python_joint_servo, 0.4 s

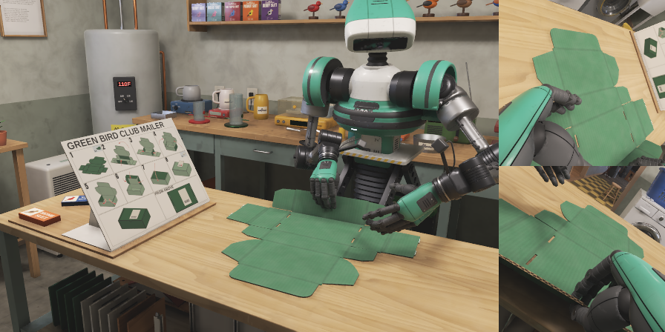R joints 7 8 -42 126 -6 -77 31, 387 49 45, 9 21 -97, 95 26 14, 0, tips 16 35 123, 21 49 124, 5 50 124, -13 50 122, -28 51 110. L joints 33 45 -10 79 98 -83 35, 519 252 140, -33 -89 -32, -85 13 51, 96, tips 15 12 123, 21 -106 124, 4 -106 125, -13 -107 122, -28 -104 102. Torso joints 265. Base. Camera 1504 646 522, -74 -61 -28, -64 77 0
right.servo_j([0.118, 0.147, -0.726, 2.203, -0.104, -1.341, 0.543])
right.gripper.move(0.000)
right.move_thumb(0.016, 0.035, 0.123)
right.move_index(0.021, 0.049, 0.124)
right.move_middle(0.005, 0.050, 0.124)
right.move_ring(-0.013, 0.050, 0.122)
right.move_little(-0.028, 0.051, 0.110)
left.servo_j([0.584, 0.779, -0.180, 1.383, 1.717, -1.451, 0.614])
left.gripper.move(0.096)
left.move_thumb(0.015, 0.012, 0.123)
left.move_index(0.021, -0.106, 0.124)
left.move_middle(0.004, -0.106, 0.125)
left.move_ring(-0.013, -0.107, 0.122)
left.move_little(-0.028, -0.104, 0.102)
torso.move(0.265)
base.move(0.000, 0.000, 0.000)

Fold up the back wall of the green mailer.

right.move_thumb(0.018, 0.057, 0.113)
right.move_index(0.020, 0.034, 0.118)
right.move_middle(0.005, 0.043, 0.121)
right.move_ring(-0.012, 0.044, 0.119)
right.move_little(-0.028, 0.049, 0.110)
left.servo_j([0.567, 0.713, -0.113, 1.108, 1.897, -1.504, 0.884])
left.move_middle(0.004, -0.106, 0.126)
